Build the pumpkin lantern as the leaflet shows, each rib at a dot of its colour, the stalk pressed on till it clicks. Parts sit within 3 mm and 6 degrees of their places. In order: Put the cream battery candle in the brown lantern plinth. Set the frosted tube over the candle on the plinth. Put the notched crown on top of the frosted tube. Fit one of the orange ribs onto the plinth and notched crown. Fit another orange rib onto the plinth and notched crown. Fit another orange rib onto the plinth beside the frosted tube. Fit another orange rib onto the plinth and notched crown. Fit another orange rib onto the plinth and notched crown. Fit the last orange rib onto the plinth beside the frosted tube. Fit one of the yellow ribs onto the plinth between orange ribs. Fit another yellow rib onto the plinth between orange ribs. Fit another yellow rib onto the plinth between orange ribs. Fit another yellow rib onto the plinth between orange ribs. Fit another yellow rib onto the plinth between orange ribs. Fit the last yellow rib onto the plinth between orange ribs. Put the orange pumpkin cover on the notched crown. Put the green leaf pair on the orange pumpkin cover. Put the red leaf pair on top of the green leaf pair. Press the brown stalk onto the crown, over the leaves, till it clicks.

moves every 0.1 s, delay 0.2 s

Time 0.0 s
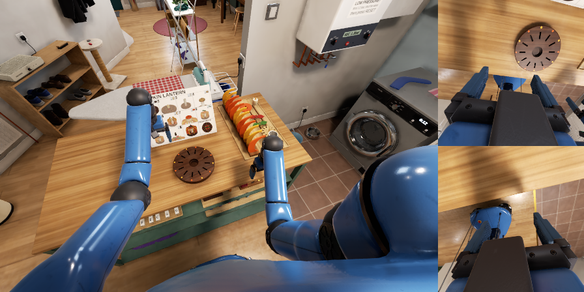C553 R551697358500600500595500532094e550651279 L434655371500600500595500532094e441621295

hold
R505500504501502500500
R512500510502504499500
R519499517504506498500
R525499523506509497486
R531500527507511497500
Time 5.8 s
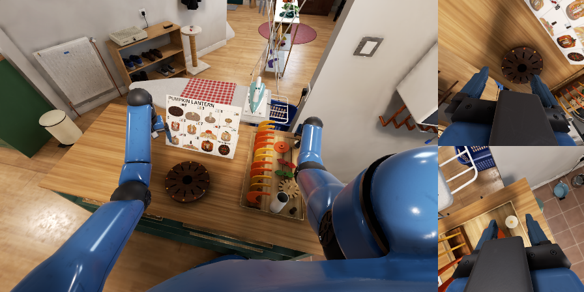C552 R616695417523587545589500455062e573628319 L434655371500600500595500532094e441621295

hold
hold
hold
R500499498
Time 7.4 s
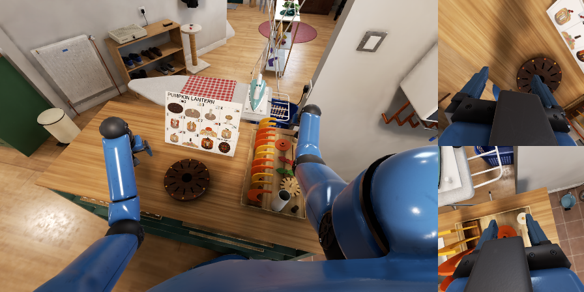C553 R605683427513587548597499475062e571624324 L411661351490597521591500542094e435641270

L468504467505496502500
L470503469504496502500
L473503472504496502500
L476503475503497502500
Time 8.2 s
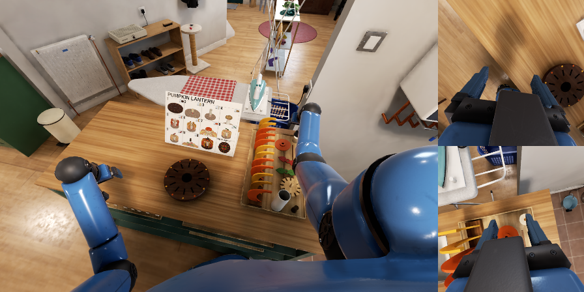C553 R604683428512587548597500476062e572623324 L388664328481593532586500551094e434649249

L500500500
hold
hold
hold
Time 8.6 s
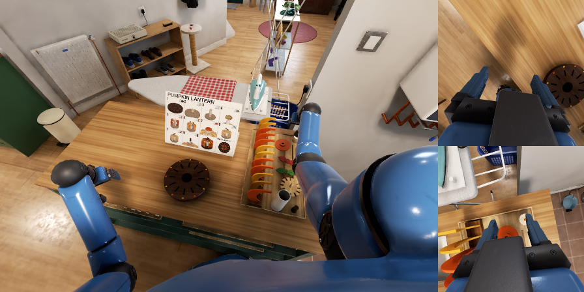C553 R604683428512587548597500476062e572623324 L388664327481593532586500551094e434649248

R499499499
hold
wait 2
B498497500
B493489501
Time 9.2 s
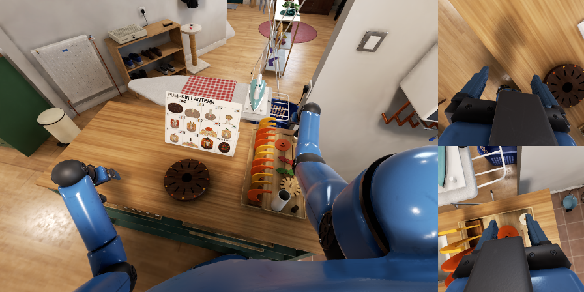C553 R604683427512587548597500476062e571623324 L388664327481593532586500551094e434649248

B488481501
B487479500
B491483500
hold
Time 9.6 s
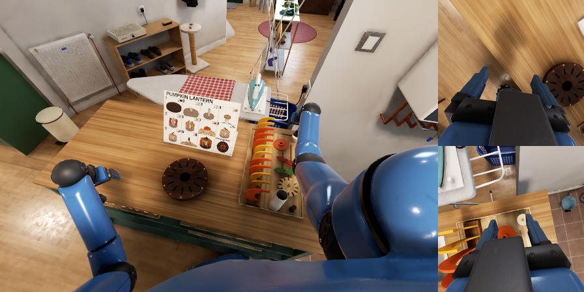C553 R605682427512587548597500476062e574623323 L388665327482593532586499551094e437649248

R496499502500500499500
hold
hold
hold
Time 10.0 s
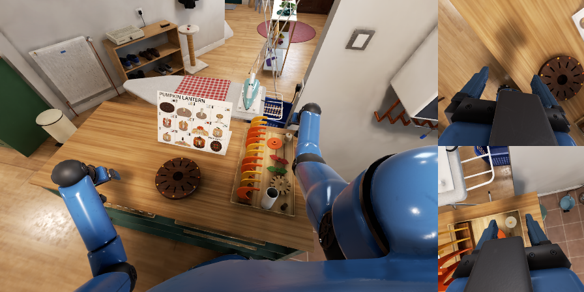C552 R603683428512587549597500476062e569623324 L387664327481593532586500551094e432649248

hold
hold
R503501499
hold
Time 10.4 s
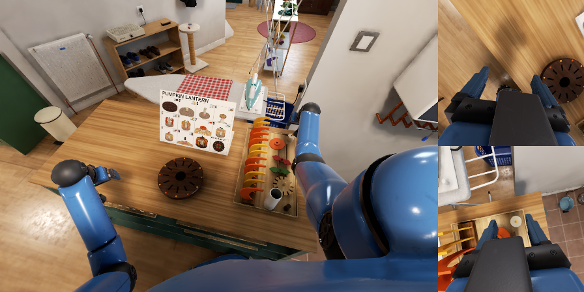C552 R604683428512587549597500476062e572623324 L388664327481593532586500551094e434649249

hold
R497500500 L497502500
R500505499e500506500 L500506499e500506500
R502514499e500515500 L502513499e500514500
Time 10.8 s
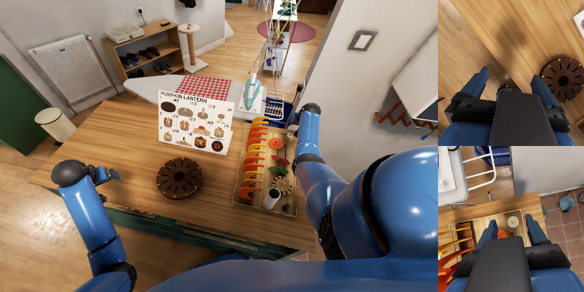C553 R604683427512587549597500476062e572624323 L388664327481593532586500551094e434649248

R502521500e500520500 L502519500e500520500
R501522501e500521500 L501521501e500521500
R500520501e500521500 L499520500e500521500
R499513500e500517500 L499515500e499516501
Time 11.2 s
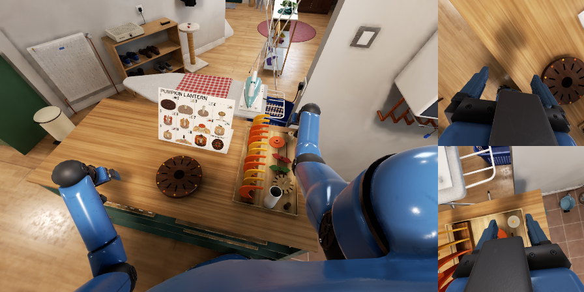C552 R604683428512587549597500476062e571625324 L387665327481593532586500551094e434650248

R499504499
hold
hold
hold
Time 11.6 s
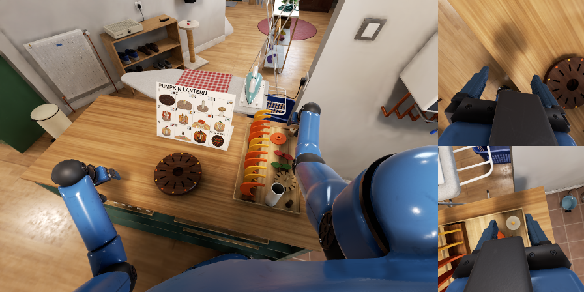C553 R604682427512587549597500476062e572624323 L388664327481593532586500551094e434649248

hold
R500506501
R501513501
R501521500
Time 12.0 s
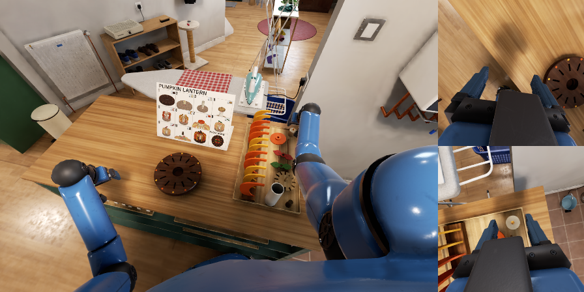C553 R604683427512587549597500476062e571623324 L388664327481593532586500551094e434649248

R501525500
R500520499
R500511499500500500460
R500504500500500500460
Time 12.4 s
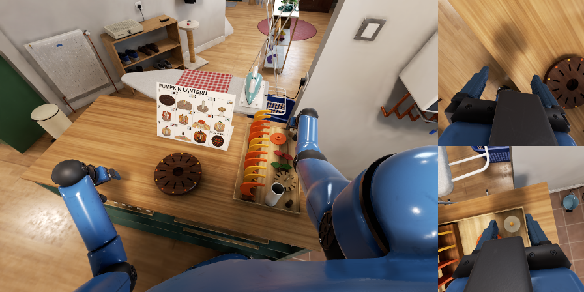C553 R605693428512587548597500476062e572620326 L388664327481593532586500551094e434649248

R499501499500500500460
R499500499500500500460
R500500500500500500462
hold
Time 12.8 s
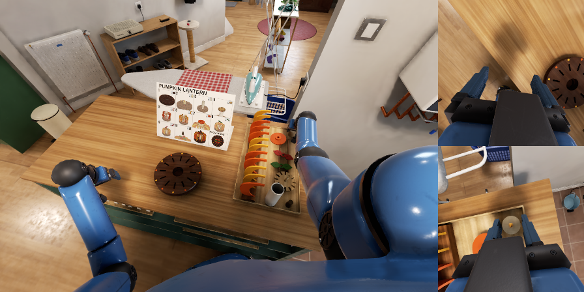C553 R605695427512587549597500476037e573620327 L388664327481593532586500551094e434649248

R500499500
R500497499
R500493499
R500486500
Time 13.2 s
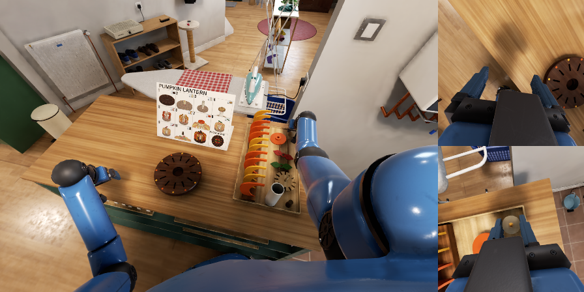C553 R605694427512587548597500476037e572620326 L388664327481593532586500551094e434649248

R499481500
R494476497
R487471494
R480467492501501500500
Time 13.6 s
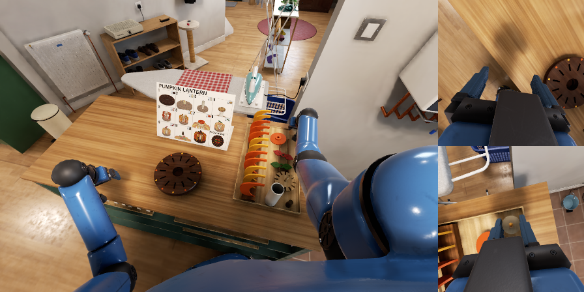C553 R604688427512587548597500476037e571624323 L388664327481593532586500551094e434649248

R474465489
R468464486501501500500
R464464484501502500500
R459466483
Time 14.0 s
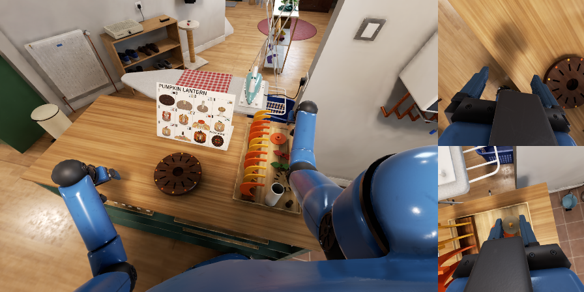C553 R595673423513586549597500475037e565632316 L388664327481593532586500551094e434649248

R455468482500501500500
R450472480501501500500
R447478479
R444484477500501500500
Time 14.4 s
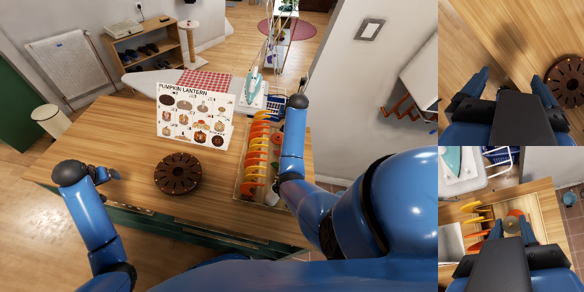C553 R576658414514585550596500473037e556638310 L388664327481593532586500551094e434649248

R441490476
R439495476499501501500
R438499476
R439504476
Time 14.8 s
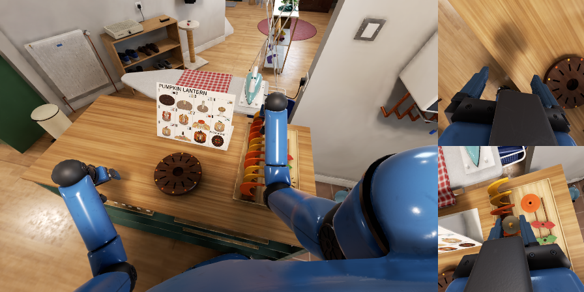C553 R551652403515585551596500471037e546642303 L388664327481593532586500551094e434649248

R439507476499500500500
R439510475
R440512475499500501500
R441514476
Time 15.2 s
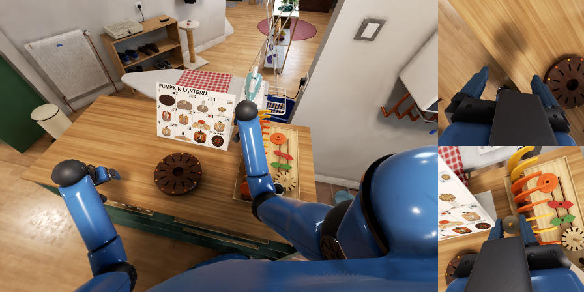C553 R524654392515585550596500471037e536644296 L388664327481593532586500551094e434649248

R441515477499500501500
R441517477
R442518476499500500500
R443519477
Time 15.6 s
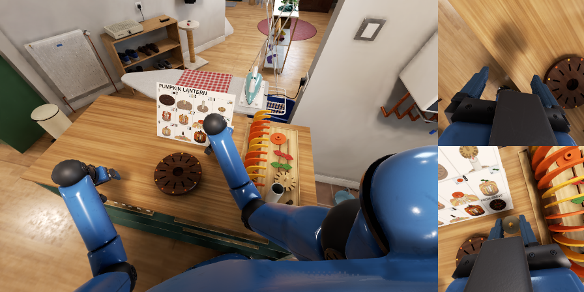C553 R498660381515586549595501470037e528645291 L388664327481593532586500551094e434649248

R444521477
R448521478
R451520480
R456520482
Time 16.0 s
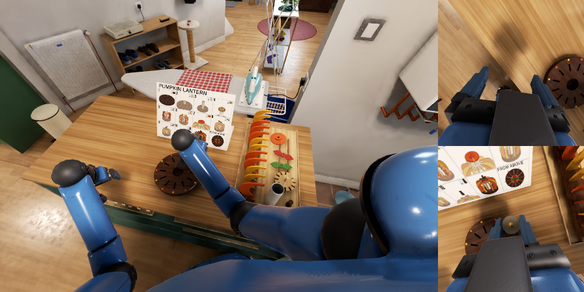C553 R473670370516586548595500470037e518642289 L388664327481593532586500551094e434649248

R461520484499500501500
R469519487
R477517490500500500500
R488514495
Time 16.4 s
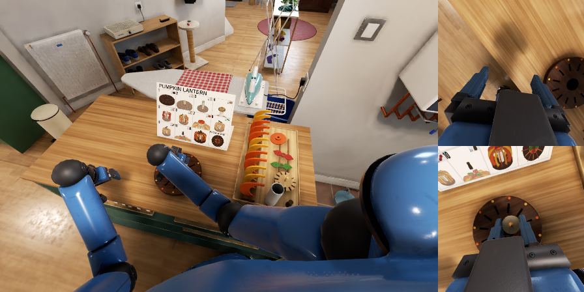C553 R455679362515587548595500469037e510639288 L388664327481593532586500551094e434649248

R497512498
R500510500
R500507500
R500504500
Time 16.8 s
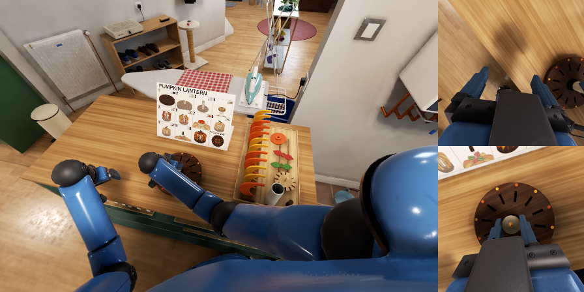C553 R450685360516586548595500469037e508638288 L388664327481593532586500551094e434649248

hold
hold
hold
hold
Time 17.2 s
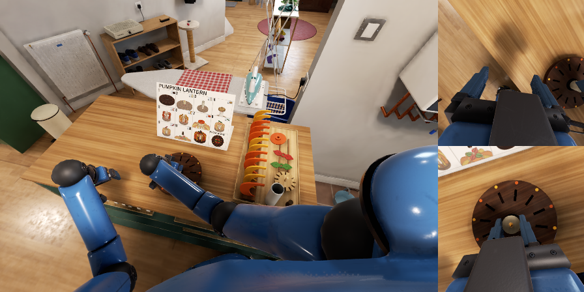C553 R450687360515587548595500470037e508638288 L388664327481593532586500551094e434649248

R501499500
R502499500
hold
R501500500
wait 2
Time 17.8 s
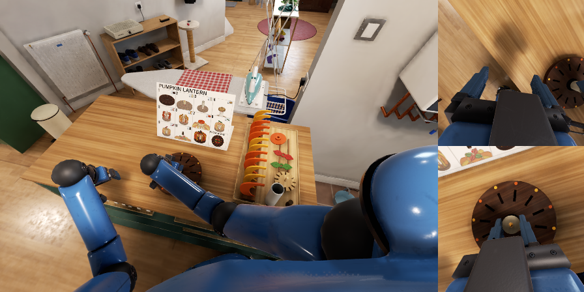C553 R451687360515587548595500470037e508638288 L388664327481593532586500551094e434649248

R499502499
R498504499
R498508499
R499512500
R500514500
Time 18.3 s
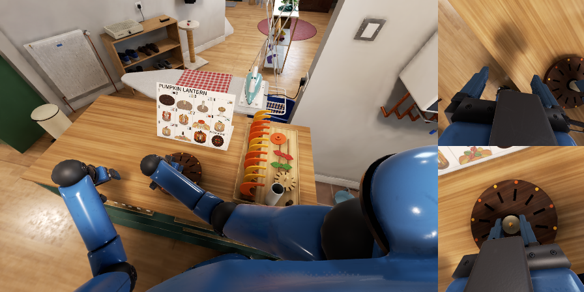C553 R450689360516587548595500469037e508638288 L388664327481593532586500551094e434649248

R501513500
R501508500
hold
hold
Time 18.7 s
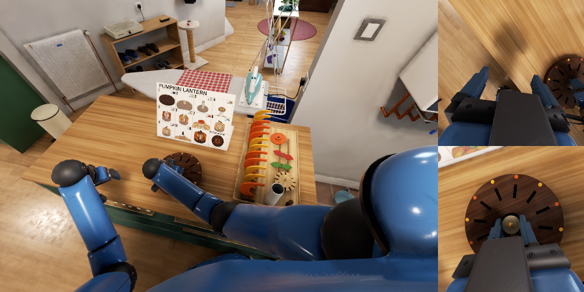C552 R450694360515586548595500470037e508638288 L388664327481593532586500551094e434649248

hold
R500502500499500500524
hold
hold
hold
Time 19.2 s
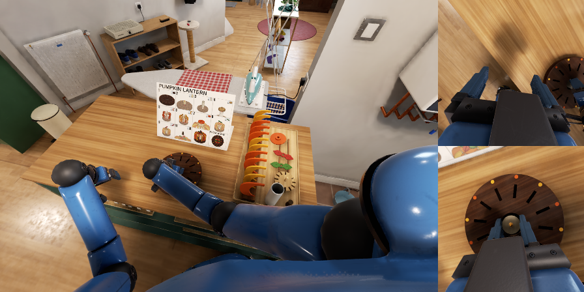C552 R450694360515587548595500470037e507638288 L388664327481593532586500551094e434649249

hold
L499500500
R495497501
R495492500
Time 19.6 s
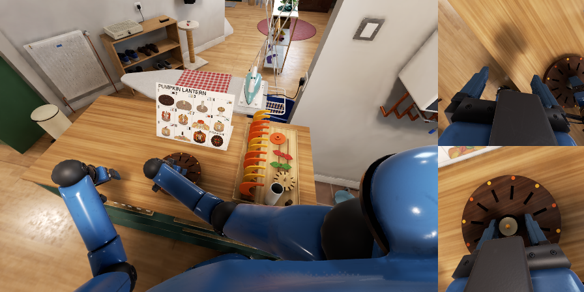C552 R450694360516587547595499469060e507638288 L387664327481593532586500551094e433649249

R496484500
R500477500
R508473498501501501500
R518473494501503501500
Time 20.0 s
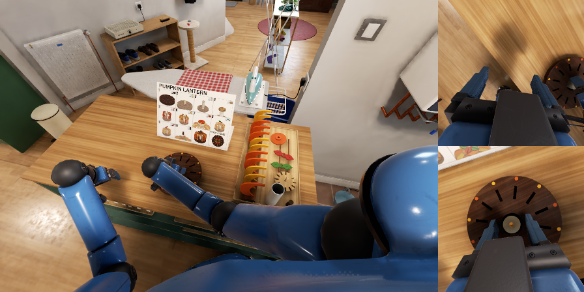C553 R450689360515587547595500470061e508638288 L388664327481593532586500551094e435649248

R529475491502505500510
R538477488503507500500
R546479485503508501516
R552479483503509501500
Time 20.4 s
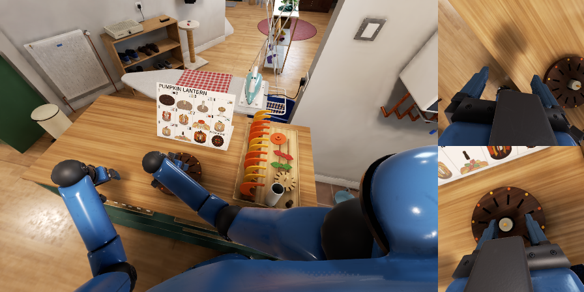C553 R459677357517586549594502465061e516643283 L388664327481593532586500551094e434649248

R557481482503510500500
R561483481504511500500
R563485480504512501500
R563486480503512501500
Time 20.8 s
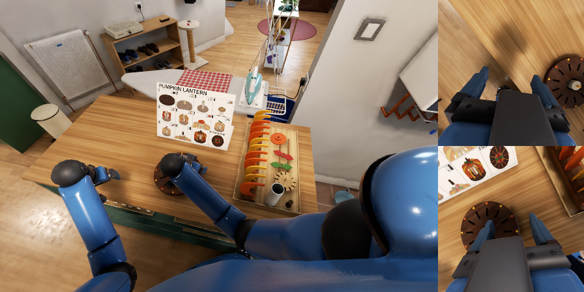C553 R482669350521584550588506453077e531650275 L388664327481593532586500551094e434649248

R564488480503512500500
R564490480503512500500
R564491480502512500500
R564493480500512500500
